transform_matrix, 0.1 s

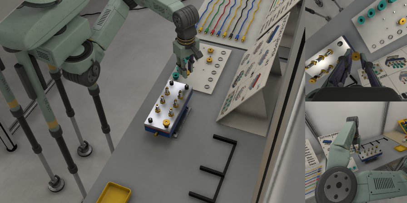R 573 205 997, 0 0 -100, 44 90 0, 23. Base. Camera 1073 -720 2029, -39 53 -75, 85 52 -8
matrix: -0.899 0.438 0.003 0.573 0.438 0.899 -0.001 0.205 -0.003 0.000 -1.000 0.997; gripper: 0.023
base: 0.000 0.000 0.000

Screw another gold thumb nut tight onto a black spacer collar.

matrix: -0.998 0.060 0.003 0.569 0.060 0.998 -0.009 0.160 -0.004 -0.008 -1.000 1.006; gripper: 0.009
